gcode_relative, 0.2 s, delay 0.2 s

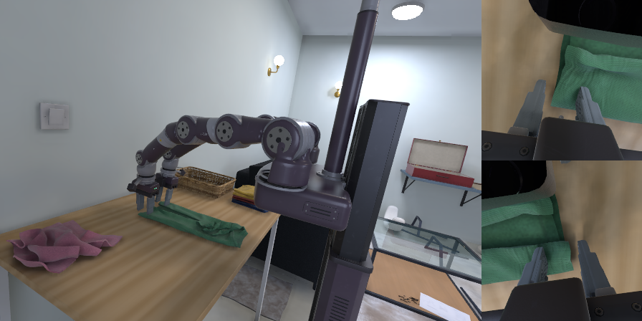R 618 -66 27, 6 9 -99, 100 0 6, 41. L 614 45 28, 5 -10 -99, -100 0 -5, 40. Base. Camera -28 756 463, 33 -92 -19, -92 -36 14

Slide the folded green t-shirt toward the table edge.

T1 G91 G1 X0.2 Y0.0 Z-2.4
T2 G91 G1 X-0.4 Y0.2 Z-2.8
